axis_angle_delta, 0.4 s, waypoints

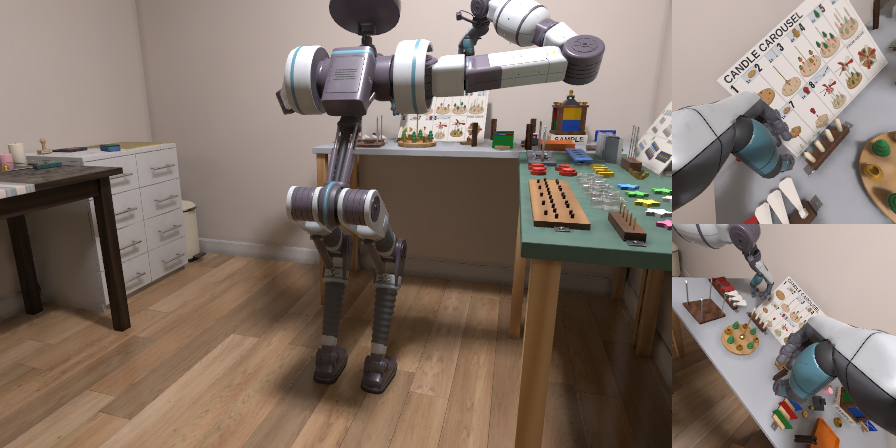R 511 -318 1121, 3 0 -100, 92 39 2, 30, tips 21 33 153, 34 83 155, 9 83 154. L 826 29 950, 3 -2 -100, -93 36 -3, 24, tips 21 -36 153, 34 -80 154, 9 -80 154. Base. Camera -1533 -491 1032, 91 33 -26, 34 -94 -2

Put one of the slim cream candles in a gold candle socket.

right position: -1.1 -2.8 2.7; rotation: 0.04 0.24 -0.97 6.2; gripper: 3.0; thumb: 0.0 -0.1 0.0; index: 0.0 0.0 0.0
left position: 0.1 -1.0 -3.3; rotation: -0.03 -0.09 1.00 7.3; gripper: 2.4; thumb: 0.0 0.0 0.0; index: 0.0 0.1 0.0; middle: 0.0 0.1 0.0
base: 0.0 0.0 0.0
